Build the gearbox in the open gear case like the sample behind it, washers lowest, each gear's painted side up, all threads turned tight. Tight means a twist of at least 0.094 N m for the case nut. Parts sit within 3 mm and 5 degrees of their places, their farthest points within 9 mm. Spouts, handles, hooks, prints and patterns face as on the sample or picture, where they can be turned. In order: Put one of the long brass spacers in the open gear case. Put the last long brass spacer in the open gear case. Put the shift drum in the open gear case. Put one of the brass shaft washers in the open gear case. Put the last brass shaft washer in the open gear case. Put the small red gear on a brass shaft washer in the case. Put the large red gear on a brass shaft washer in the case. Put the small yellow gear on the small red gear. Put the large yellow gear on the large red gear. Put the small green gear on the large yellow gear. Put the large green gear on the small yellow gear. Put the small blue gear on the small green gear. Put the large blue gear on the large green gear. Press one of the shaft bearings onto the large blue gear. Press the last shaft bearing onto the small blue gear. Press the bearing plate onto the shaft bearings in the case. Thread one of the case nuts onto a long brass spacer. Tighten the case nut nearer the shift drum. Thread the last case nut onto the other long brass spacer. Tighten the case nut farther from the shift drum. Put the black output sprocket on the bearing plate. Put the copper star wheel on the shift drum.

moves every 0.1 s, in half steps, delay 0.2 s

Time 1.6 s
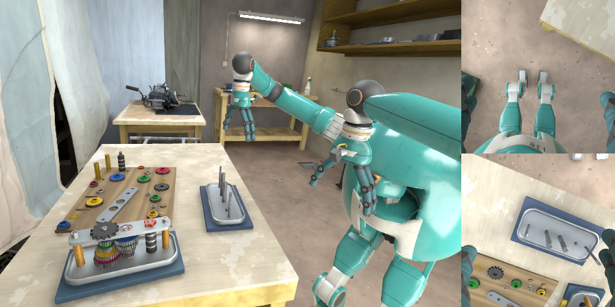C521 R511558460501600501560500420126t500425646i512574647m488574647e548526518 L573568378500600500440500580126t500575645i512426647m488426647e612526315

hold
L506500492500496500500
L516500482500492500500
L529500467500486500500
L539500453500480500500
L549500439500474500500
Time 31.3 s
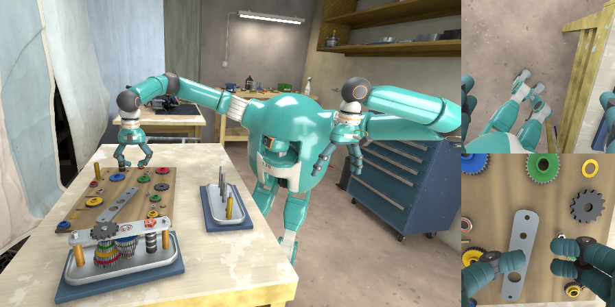C521 R414596452503600499598497520022t500480630i512519630m488519631e434527523 L586568414500600500404500471126t500575645i512426647m488426647e659527409

R401510542
R401512540502498502500e498508482
R401512538
R409508536500500504500
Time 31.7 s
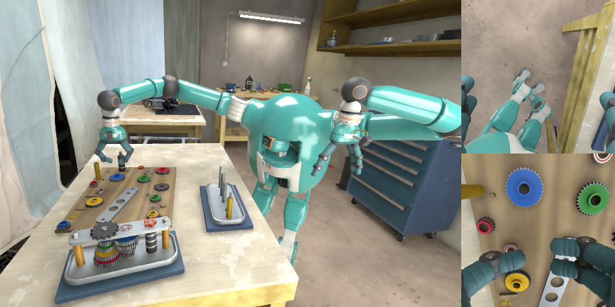C521 R392598461502600500598498521022t500480630i512519630m488519631e433530523 L586568414500600500404500471126t500575645i512426647m488426647e659527409

R421508534
R439506525
R458506517
R476502509
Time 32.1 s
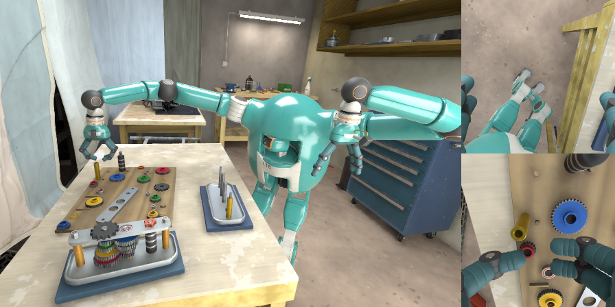C521 R376599468501600500598499521022t500480630i512519630m488519631e433534516 L586568414500600500404500471126t500575645i512426647m488426647e659527409

R490500504
hold
hold
R500510500
R500522500
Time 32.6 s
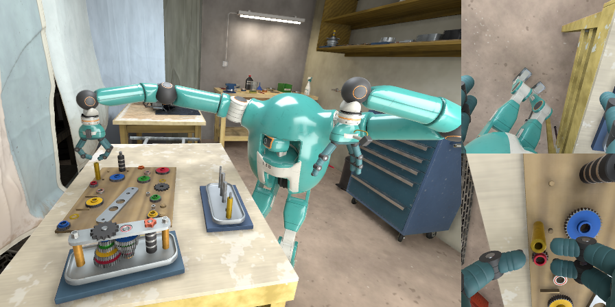C521 R372600470500600500598500521022t500480630i512519630m488519631e433536514 L586568414500600500404500471126t500575645i512426647m488426647e659527409

R500528500
R500528500
R500522500
R502516500
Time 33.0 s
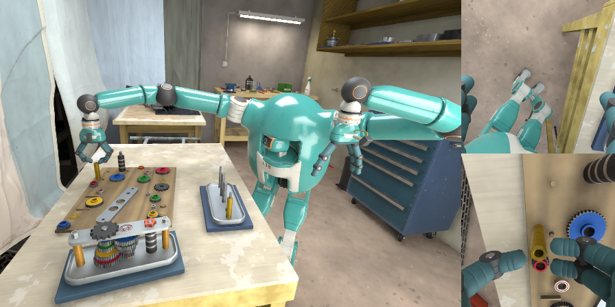C521 R372605470500600500598500521022t500480630i512519630m488519631e432538514 L586568414500600500404500471126t500575645i512426647m488426647e659527409

hold
R500502500
hold
hold
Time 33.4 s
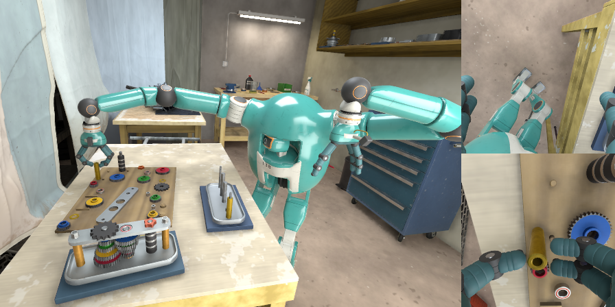C521 R373607470500600500598500521022t500480630i512519630m488519631e432538514 L586568414500600500404500471126t500575645i512426647m488426647e659527409

Rt500506500i500496500m500495500
Rt500507500i500495500
Ri500495500m500494499
Rt500504499i500495500m500494499
Rt500498500i500495500m500499500
Ri500495500m500501500
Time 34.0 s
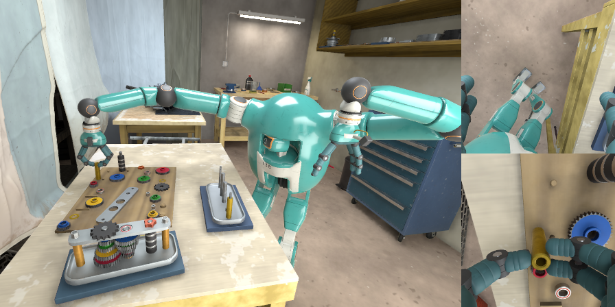C521 R373607470500600500598500521010t500486630i512514631m488513631e432538514 L586568414500600500404500471126t500575645i512426647m488426647e659527409

Rt500501498i500500499m500499499
Rt500505497i500499499m500496498
R500498500i500499498
R502488500i500497498m500496498
